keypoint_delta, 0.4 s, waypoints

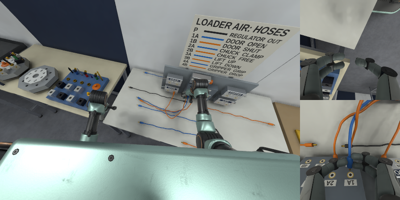R 305 691 424, 5 97 22, -97 -1 25, 7, tips 0 -13 130, 12 10 131, -12 12 131. L -320 661 269, -26 97 1, -3 0 -100, 22, tips 0 20 129, 12 -19 130, -12 -19 131. Base. Camera 787, 0 87 50, 100 0 0

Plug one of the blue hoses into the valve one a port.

R502493515492503488506503485t500514491i500489493m500487493 L500500500t500501500i500499500m500500500 B500500500
